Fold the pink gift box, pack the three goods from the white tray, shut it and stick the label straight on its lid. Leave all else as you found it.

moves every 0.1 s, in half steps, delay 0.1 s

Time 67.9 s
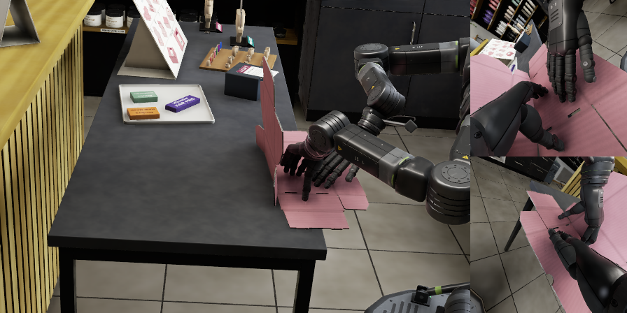C526 R591708652500600500422500438030t555604575i527644597m504654601r482645597l460623585e611660747 L558702635482598503512505401096t512514621i521394624m504394625r488393621l472397603e619659554

R512476522488478510500 Li500503501
R520474518482480514500m501489509 Li500502501
R528482512478484518500m500506496
R540492508476488520500m500513489 Li500499500
R540504506480492516500m500513488 Lm504504502
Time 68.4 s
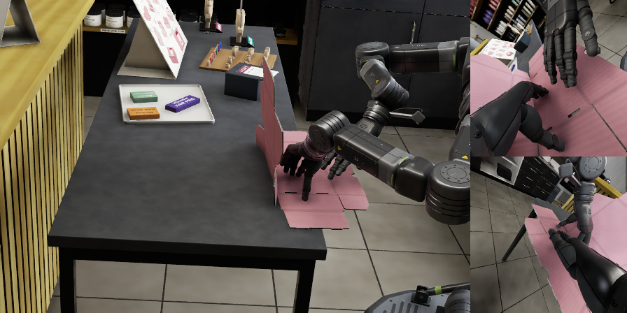C526 R594703656489599487433483428023t555604575i527644597m505640615r482645597l460623585e615662759 L558702635482598502512505401096t512514621i521395624m505394625r488393621l472397603e619659554

R534508506486494512500m500507492
R526512504490494508500 Li500499500
R522514504490494506500e518524520
R522514506490494506500 Lm504504503
R520514506492494506500 Li501500500
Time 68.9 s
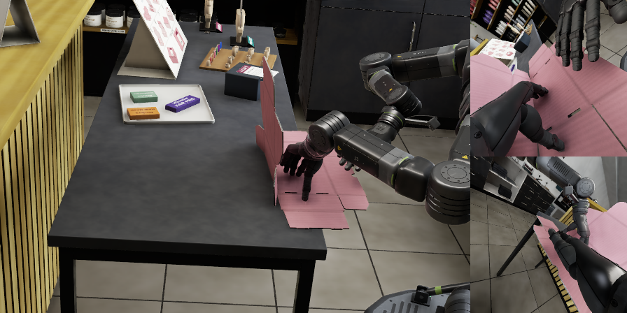C526 R603705656479594473440466427029t555604575i527644597m504653602r482644597l460623585e622672766 L558702635482598502512505401096t512514621i521394624m504394625r488393621l472397603e619659554

R516510504
R504504502498498500500
R498500502
hold
hold
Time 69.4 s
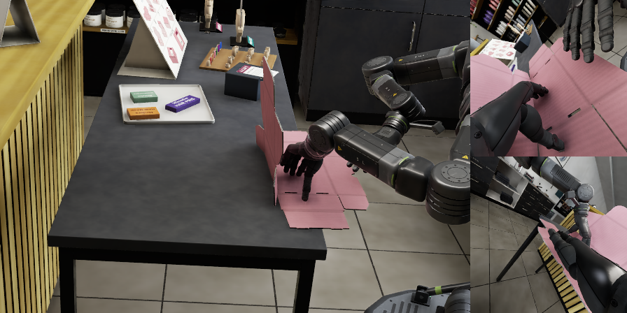C526 R606706656478592469444462427030t555604575i527644597m504653602r482644597l460623585e625676769 L558702635482598503512505401096t512514621i521394624m504394625r488393621l472397603e619659554

Lm503504502
hold
R496502502
R494502500
Lm503503502
R496502502
Li500501500
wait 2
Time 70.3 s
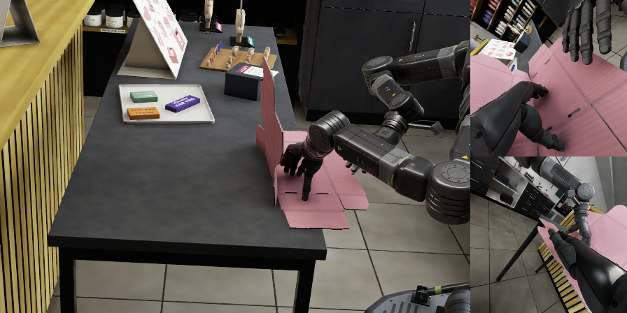C526 R605707656478592469444462427030t555604575i527644597m504653602r482644597l460623585e625676769 L558702635482598502512505401096t512514621i521394624m504394625r488393621l472397603e619659554

Li500501500
Li500502500
Li500504501
Li500505502
Li499505502m504503503
Li499507502
Li499508502
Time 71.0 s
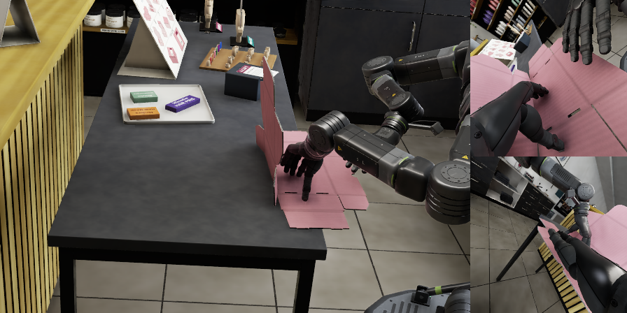C526 R605707656478592469444462427030t555604575i527644597m504653602r482644597l460623585e625676769 L558702635482598503512505401096t512514621i521397625m504394626r488393621l472397603e619659554

hold
Li500507502
Li500508502m504502502
hold
Li501508502m504502501
Lm504501501
Li501509502
hold
hold
hold
hold
Lm503500501
Li501510502
hold
hold
Lm503500500
hold
Lm503499500
Li502510502
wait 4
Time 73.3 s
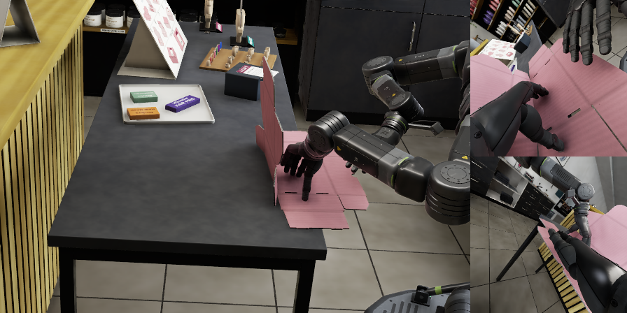C526 R605707656478592469444462427030t555604575i527644597m504653602r482644597l460623585e625676769 L558702635483599503512505401096t512514621i520398625m505393625r488393621l472397603e619659554

Li503511502
hold
Li503511503m501500501
hold
Li503511503
hold
Li504511502
Lm500500501
hold
Li504513503
Lm499500500
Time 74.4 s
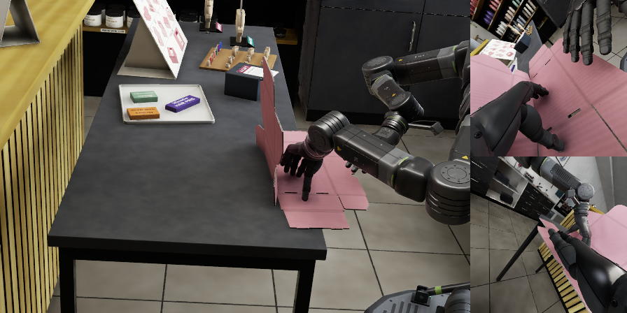C526 R605707656478592469444462427030t555604575i527644597m504653602r482644597l460623585e625676769 L558702635483598503512505401096t512514621i520398625m505394625r488393621l472397603e619659554

hold
Li504512503
hold
Li505511502
Li505510502m499500500
hold
R502502502498498500500 Li505512503m499501501
R518508508494490502500 L510540496490504494500i505513503m499501501
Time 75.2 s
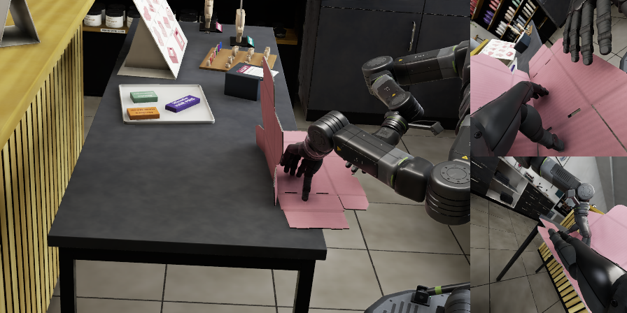C526 R605707656478592469444462427030t555604575i527644597m504653602r482644597l460623585e625676769 L558702635483599503512505401096t512514621i520398625m504393625r488393621l472397603e619659554

R538520514492482504500 L510540496490508494500
R554534516488478506500 L510540496490510494500i505511502
R560546509486480508500 L510540496490512492500t504494502
R546560506486484506500 L512540496490512494500t500494502i506512503
R526570504488490506500 L512540496492512494500i506511503
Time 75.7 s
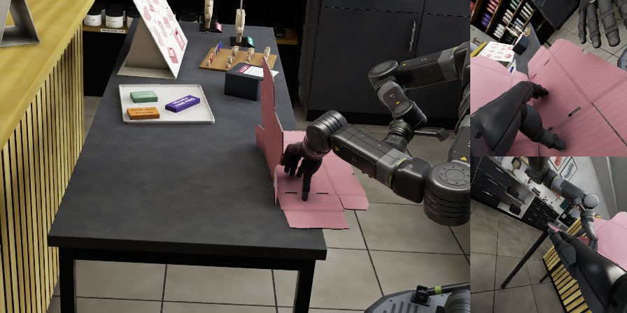C526 R616713658479589459456453423030t555604575i527644597m504653602r482644597l460623585e634683776 L558702635483599503508505400096t515514621i520398625m503394625r488393621l472397603e619661555

R502568504490496504500 L512540496492512494500t502494502
R492560504494498502500e536532504 L510540496490512494500i507511502m502501500
R490534502e514510500 Lm503501500
Re502502500 Lt502494502
L512540496492504492500i507514503m503501500
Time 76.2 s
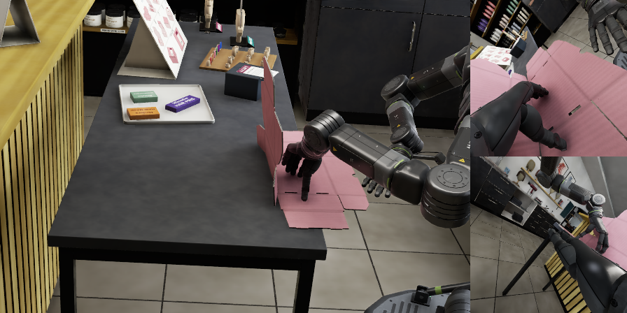C526 R618728659478585451462447425030t555604575i527644597m504653602r482644597l460623585e645693779 L558702635483598504503504400096t517514621i520398625m502394625r488393621l472397603e618662555

Lt500494502m503501500
L512540496492504494500t502494502i508514503
Lt502494502
Li508514503
Lt498494502m501501501
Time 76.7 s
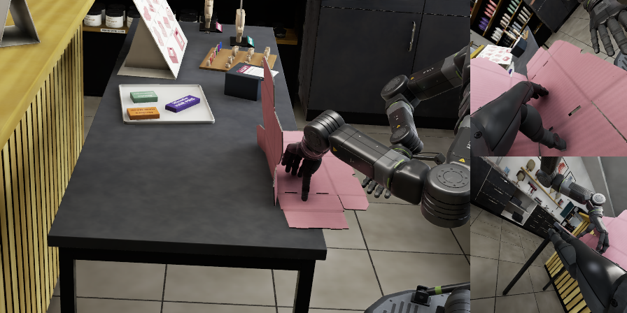C526 R618728659478585451461447425030t555604575i527644597m504653602r482644597l460623585e645693778 L558702635484599504504505400096t516514621i520398625m505393625r488393621l472397603e618662555

hold
Lt501494502
Li508514503
hold
Lt503494502m500501500
hold
R500500500
Lt501494502m499501501
hold
Lt503494502
Lt502494502i508513503
hold
Lt499494502
Li507511502
Lm499501500
Lt503494502
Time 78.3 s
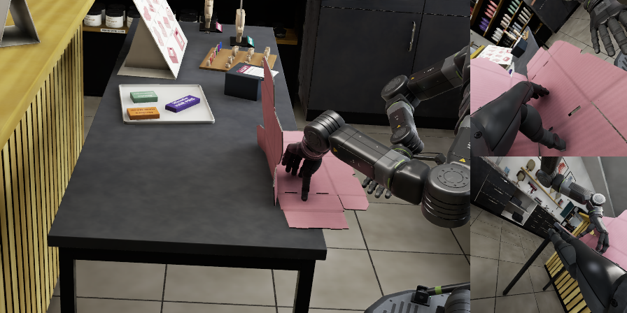C526 R618728658478585451461447425030t555604575i527644597m504653602r482644597l460623585e645693778 L558702635484599504504505400096t515514620i521398625m504394626r488393621l472397603e618662555

Lt502494502
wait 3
Lt503494502
hold
Lm500501500
hold
Lt501494502
hold
hold
Lt502494502
Li506512502m501501500
Lt503495502
Li506512503
Lt499494502
Lm500500501
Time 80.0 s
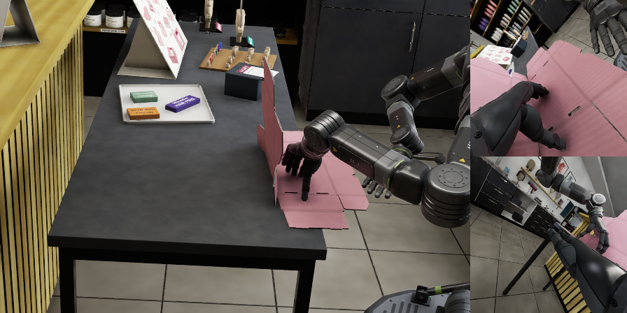C526 R618728658478585451461447425030t555604575i527644597m504653602r482644597l460623585e645693778 L558702635484599504504505400096t516514621i521398625m504394625r488393621l472397603e618662555

Lt503494503
R492500502 L508534498t502494502
R486500502 L504524498
R480502500 L500514500t504495502i505512503
R480502500500502500500 L500506502t502495502
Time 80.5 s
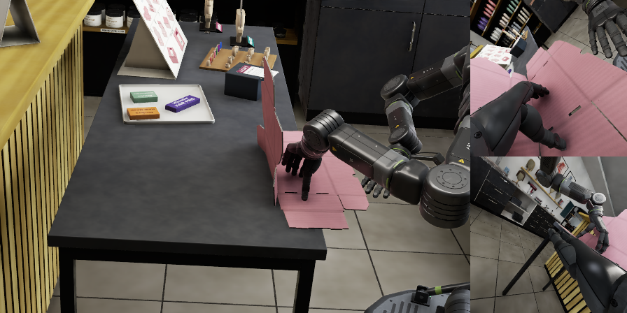C526 R617728659478585451461447425030t555604575i527644597m504653602r482644597l460623585e645693778 L558702635485599503504504400096t517513621i523398625m504394626r488393621l472397603e618662556

R480502500 L500500500492500498500t499495502i503511502m500499500
R482500502 L500500496494494498500t496495501i503509502
R484498502 L500502492496488500500t501498500i500506501
R484498500 L500502490496486500500t499502500i499506501
R484496500 L500506492496490500500t496503500i497504500
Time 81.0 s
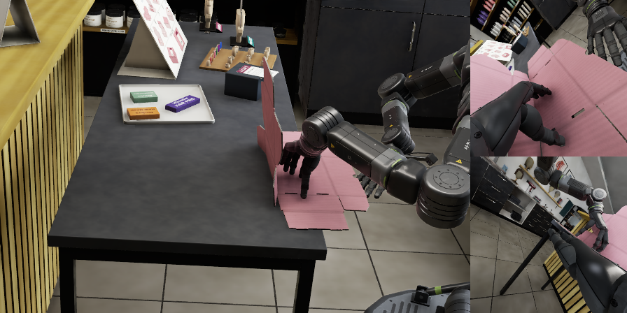C526 R612728659478585452461447425030t555604575i527644597m504653602r482644597l460623585e643692778 L558701635486599501509502400095t517508623i527403627m504393626r488393621l472397603e617662556

R482496500 L500516496t497503501i497504501
R482496502 L500524498i497501500
R482496502 L500532498t503501500i496501500
R486498502 L500534498t501501500i496500500
R490500502 L498534498492498498500i498500500
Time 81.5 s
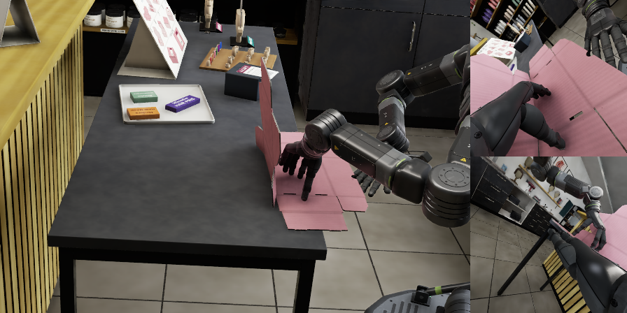C526 R608727658477585452461447425030t555604575i527644597m504653602r482644597l460623585e640689777 L558701634485599503512505401096t514512623i525404627m504393626r488393621l472397603e618661555

Lt502500501i497500500
Li497500500
hold
L500532496t503499501i496500500
Li496502500
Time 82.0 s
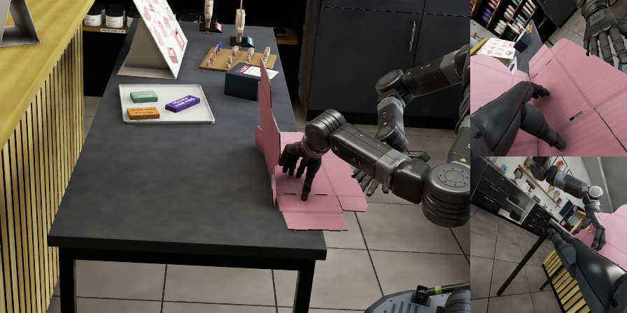C526 R607727658478585452461447425030t555604575i527644597m504653602r482644597l460623585e639689777 L558702634485599502512504401096t514513623i522401626m504393626r488393621l472397603e618661555

L498532496i497501500
L498534496t504498501i498500500
Li499501500m499500500
R498500500 L498534496t504497502m499500500
Lt505497501i500500499
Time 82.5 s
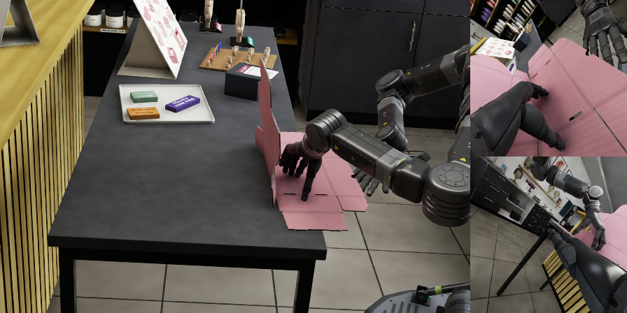C526 R607727658477585452461447425030t555604575i527644597m504653602r482644597l460623585e639689777 L558702634485599501512503401096t513514622i519399626m505393625r488393621l472397603e618661555

hold
L498534496t505496502i501501500
Lt505496502i501502501m499501500
Li501503501
R496496500 Li501505501m499501500
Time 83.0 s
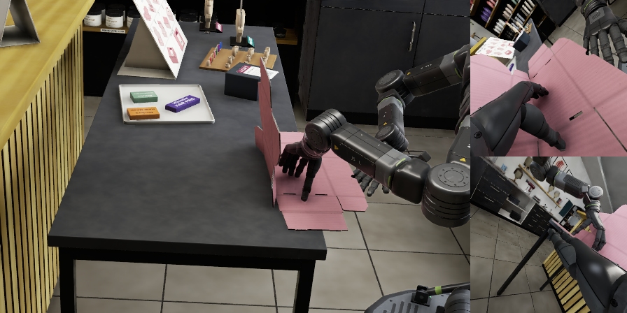C526 R607727658477585452461447425030t555604575i527644597m504653602r482644597l460623585e639689777 L557702634485599501512503401096t514513623i520398625m504393625r488393621l472397603e618661555

R490478494502502498500 L500536496t505496502i501506502
R488458490504504498500 Li501507502
R494446490508508496500e460462488 Lt505495502i501508502
R500444494510512494500r500501499e460458486 Li501508502m501500500
R496444492512512494500l501500500 Lt505494502i501509502
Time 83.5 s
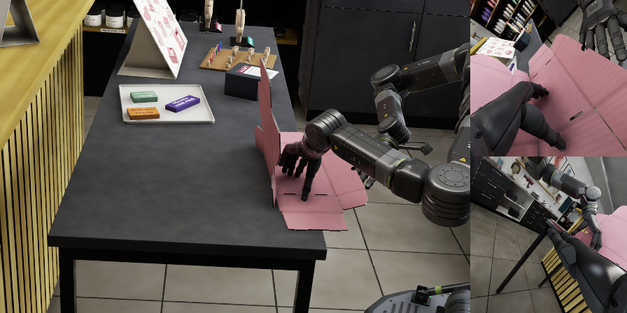C526 R606719657478587456456451425030t555604575i527644597m504653602r482643599l460622586e634685775 L557702635485599502512504401096t515514622i520399625m503394625r488393621l472397603e618661555

R484446494512512494500l501501499
R472450492512512494500r500502498 Li501510502
R462452492512514494500r500503497l500504496
R456460492514514494500 Lt506493502
R450466492516512492500r499505495l498504495
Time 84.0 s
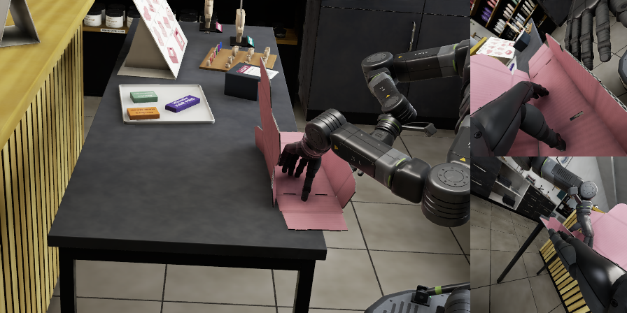C526 R602707655480593468444462426030t555604575i527644597m504653602r484642600l462621588e624673769 L557702635484599501512503401096t515514622i521399625m504394625r488393621l472397603e618661555

R446476494518510488500l498504495 Lt506492503
R446482496520512484500r497504495l498503496
R452490494520516484500r496504495l499500500e468440456 Lt506491503
R460498490518520484500r495503496l500498502
R468510490518520482500r494503495 Lt506491503
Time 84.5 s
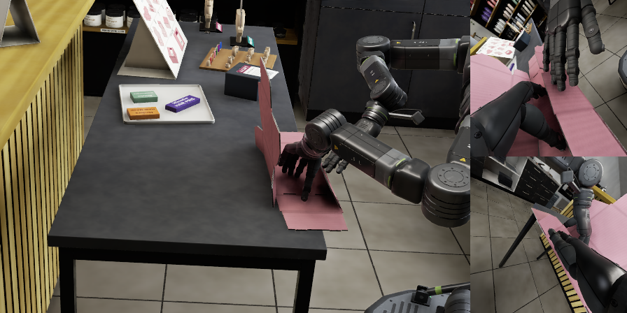C526 R591702654488598486434481427030t555604575i527644597m504653602r486645597l460625583e614657759 L557702634484599501512503401096t515514623i521399625m504394625r488393621l472397603e618661555

R474518490518518482500e488502452 Li501510502
R478528494516514482500r494501498e494522458 Lt506491503
R476538498516512480500e496522462 Lt506491503
R478536502514508482500m497498503r494501497 L500538496
Rm496496505 L500540496t508491503
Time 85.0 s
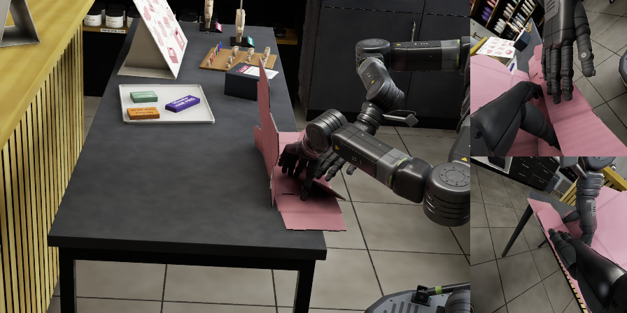C526 R589704651495600496426494434032t555604575i527644597m507658596r484649592l460623585e611657749 L557702634484599501513503401096t513513623i518399625m504394625r488393621l472397603e618661555

Rm495496506r493499500 Lt509491503
Rm495495507r493498500 Lt510490503i504509502
Rm494494507r493498501 Lt510490503
R482528506m494494508r493497501 L502542496t510490503i505509502
Rm494493508 Lt511490503
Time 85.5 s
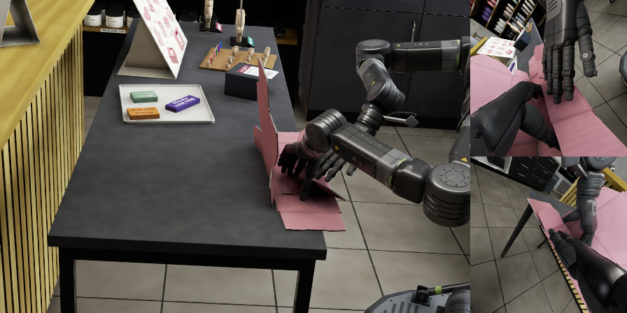C526 R589704651494600495426492433032t555604575i527644597m506658597r483649592l460623585e612657749 L557702634484599501513503401096t513513622i519399625m504394625r488393621l472397603e618662556

Rr493498500 Lt511489503
Rm494492509r494497502 Li505510502
R480530506514508480500m494491511r494496504
R480534506m494490511r494495505e496512476
R480536506516508478500m494488513r495494506e498516476 Lt511488503
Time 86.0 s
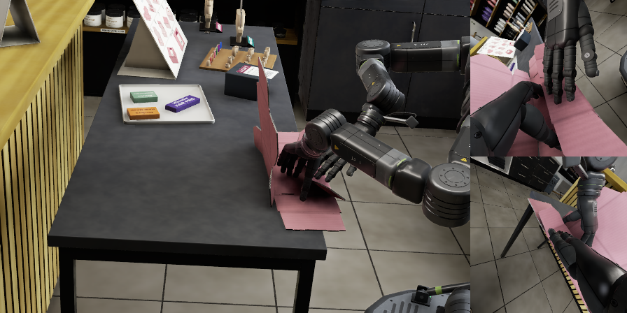C526 R589705651494600495426492433032t555604575i527644597m505658596r481649589l460623585e612657749 L557702634483599501513503401096t514513622i520399625m504394625r488393621l472397603e618662556

Rm494486514r495494507
Rm494487513r496494508
Rm494485516r496493509 Lt511488504
Rm494484516r496493509 Lt511487504
R480536508516508476500m494483517
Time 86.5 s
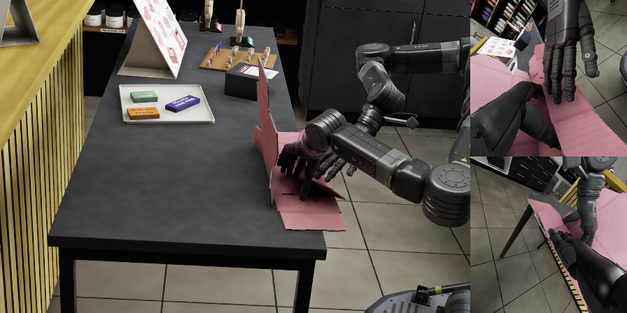C526 R589704651493600495426491433032t555604575i527644597m505657597r481648591l460623585e612660749 L557702634483599501513503401096t514513623i521399625m504394625r488393621l472397603e618662556

Rr497493509
Rm494483517r497493509
Rm494483517r497492509 Lt512488504i505510503
Rm494483517r497492509
Rm493484516r498492509 L506542498
Rm493483516r498492510
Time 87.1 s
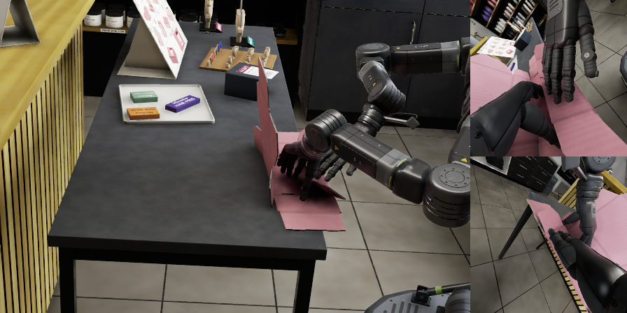C526 R588704650492600495426490434031t555604575i527644597m505655599r481647594l460623585e612660749 L556702634483599501513503401096t515512623i521399626m504394625r488393621l472397603e618662556

Rm493482517
Rr499490511
Rm493481517 Li505508501
Rm493481517r499491510
R484542512r499490511 Li505507501
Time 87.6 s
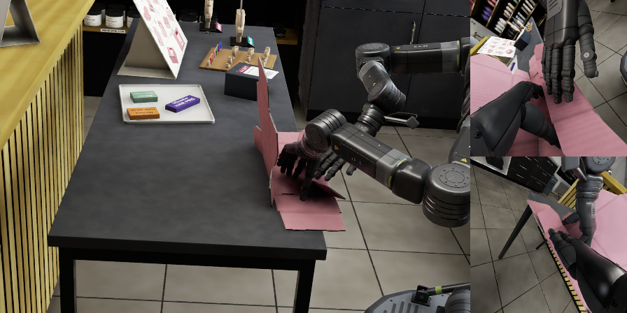C526 R588704650492599495426490434030t555604575i527644597m505655601r481646596l460623585e612660749 L556702634483599501513503401096t515512623i521399626m504394625r488393621l472397603e618662556

Rm493481517 Li505508502
Rr500489511 Li504509502
Rr500488512 Li504510503
Rm492481517
Rm492481517r500489511 L506542498
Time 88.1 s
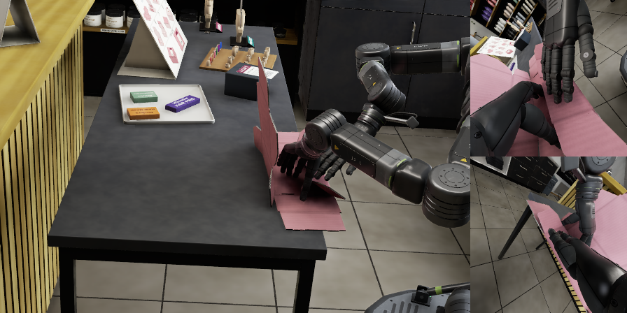C526 R588704650491599494426490433030t555604575i527644597m505654601r481646597l460623585e612660749 L556702634483599501513503401096t515512623i521399625m504394625r488393621l472397603e618662556

Lt512488502i504511502
Rm492480517r501489511 Li504510502
hold
hold
Rr501490510 Lt512486503
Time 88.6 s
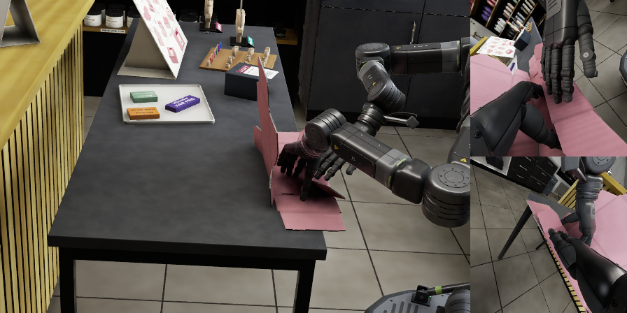C526 R588704650491599494426490433030t555604575i527644597m505654602r481646597l460623585e612660749 L556702634483599501513503401096t515513622i521399625m504394625r488393621l472397603e618662556

Lt512486503
Rm491480516 Lt512487503
Rr502489510
hold
Lt512485504
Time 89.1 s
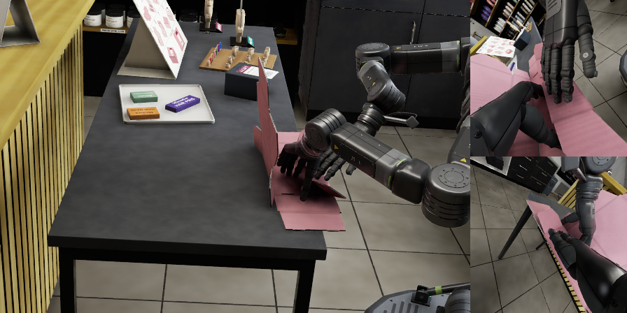C526 R588704650491599494426490433030t555604575i527644597m505653602r481645597l460623585e612660749 L556702634483599501513503401096t515512623i521398625m504394625r488393621l472397603e618662556

Rr502489511
Rm491480517r502488511 Lt512486504
R488536518512502478500r502488512e500510492
R490522524506492484500e506516516
R498510528500486490500m491481516r502487512
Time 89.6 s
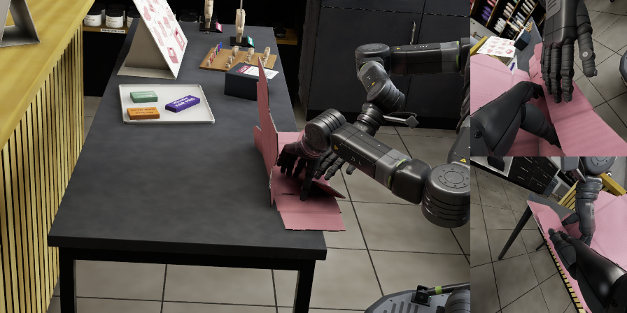C526 R588704651491599493428489432029t555604575i527644597m504652603r483644598l460623585e612660750 L556702634484599501513503401096t516512623i521398625m504394625r488393621l472397603e618662556

R510502528494486496500r500490509 Lt511487503
R524502522488490504500r500492506
R536504514482494510500m495495504r499507494 L508540498
R540510508480494510500m496501499r499511491 Lt509487503
R532514506486494508500m503510493r498512489 L508540500
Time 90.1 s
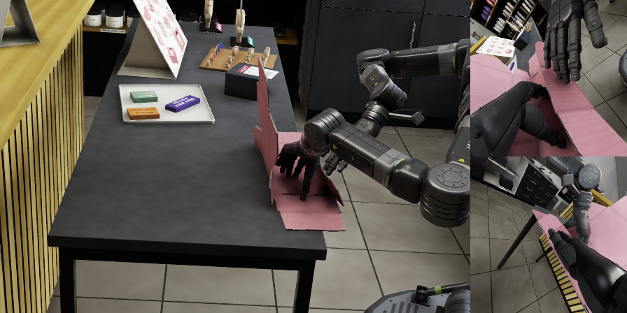C526 R593703655484597480438474426021t556604575i527644597m496636617r484635607l460623585e617667761 L556702634484599500513502401096t517512623i522398625m504394625r488393621l472397603e618661555

R526516506490494506500m503512490r499508491 Li502511502
R522516506492494504500m508512489r499505494 Lt508488503
R522516506492494504500m506509491r500502498
R520514506492494504500
R516512504492496504500m502503497r500498502
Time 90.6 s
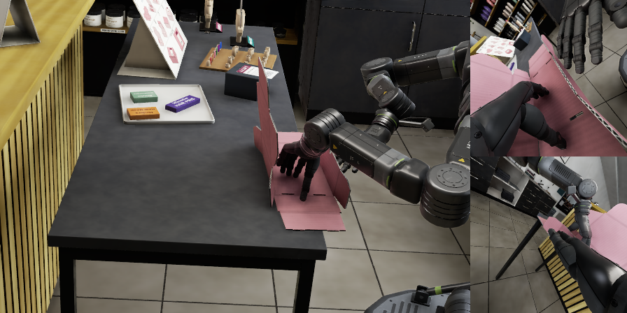C526 R600706655479593470444464425029t555604575i527644597m503652604r482646596l460623585e623676767 L556702634484599501513503401096t516512623i521398625m504394625r488393621l472397603e618662555

Rr500499501 L508540498t508487503
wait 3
Lt508487503i502510502
hold
R496502502
Lt508488503
Li502511503
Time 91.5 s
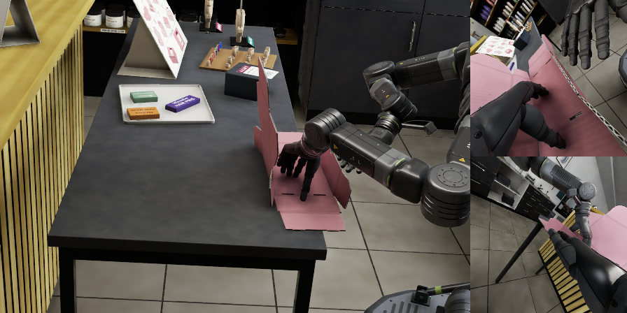C526 R602707655478592468445461426030t555604575i527644597m504654602r482645597l460623585e626679768 L557702634484599500513502401096t515512623i521398625m504394625r488393621l472397603e618661555

Lt508489503
Lt508490503
hold
Li503511502
hold
Rt504497501i499498502m500499500 Li503510502
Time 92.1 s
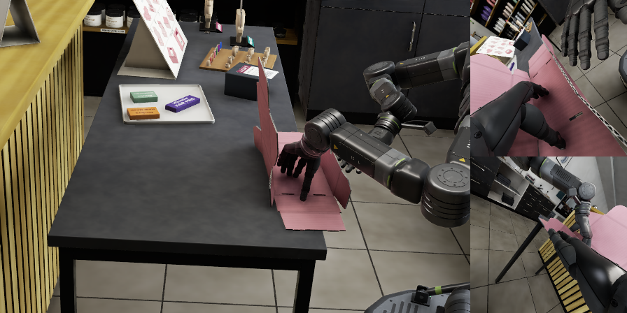C526 R601707655478592468445461426030t555604575i527644597m504654602r482645597l460623585e626679768 L557702634484599501513503401096t515512623i520399625m504394625r488393621l472397603e618661555

Rt520478513i498489512m500493507r501497503l500500501
Rt521449532i496479519m500477517r502488512l502497504
Rt497422544i496470522m500463520r503478518l506491510
Rt452409539i496477515m500465515r504471519l510485515
R498500502t445433522i498482509m500476507r503480512l509488511
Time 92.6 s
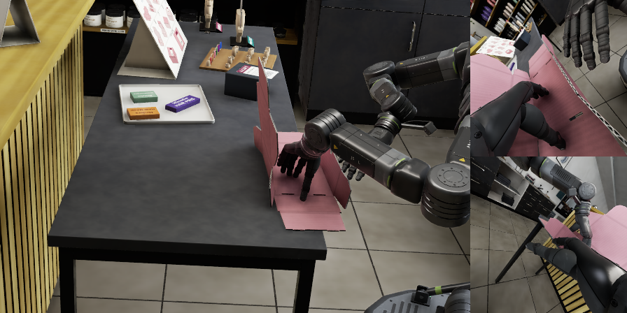C526 R601707655478592468445461426062t571545612i523619618m504624621r485629612l464618591e626679768 L557702634484599501513503401096t515512623i520399625m504394625r488393621l472397603e618661555

Rt456462504m500488502r502484507
Rt480481497r501491503
Rt490491497i500498501l502496503
Li504510502
Rr500499500
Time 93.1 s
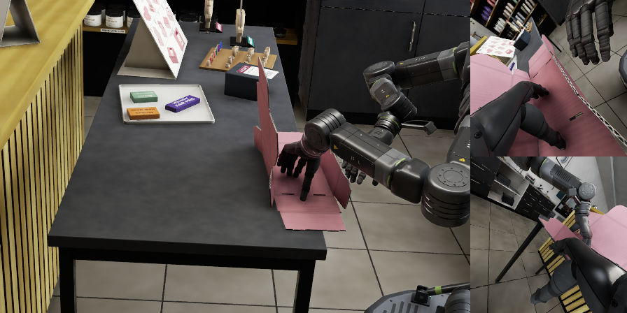C526 R602707656478592468445461426096t516489623i521607624m504607625r487608622l471606601e626679768 L557702634484599501513503401096t515512623i520399625m504394625r488393621l472397603e618661555

hold
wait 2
R496474524504508496500t500506501i500498500m500497500r500498500l500499501
R494448546506518490500t500510501i500493501m500492500r500493500l500495503e490454522
R489430560508524488500t500510501i500488501m500487500r500488500l500492504e488436530
R483428564508524486500t500508501i500488501m500487501r500488500l500492504e490432530
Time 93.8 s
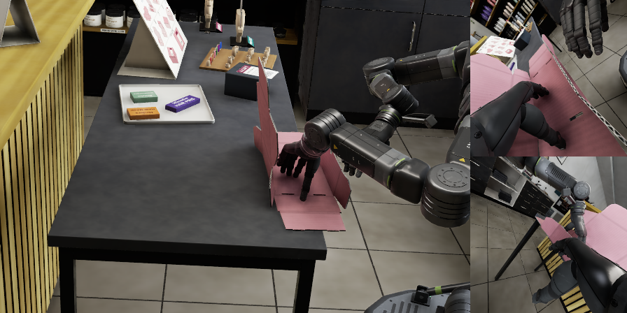C526 R601702660479593471440464428095t515493624i521603625m504603625r488604622l472603603e625675771 L556702634484599501513503401096t515512623i521399625m504394625r488393621l472397603e618661555

R471430568508526486500t500506500i500494500m500494500r500495500l500493503e494430532
R459434570508526486500t500503500i500501500m500499500r500495500l500498501
R443444569508526486500t500509500i500497500m500499500l500497501
R433458567510526486500t500501500i500498500m500498500r500498500
R421474565510528486500t500507500i500496500r500499500
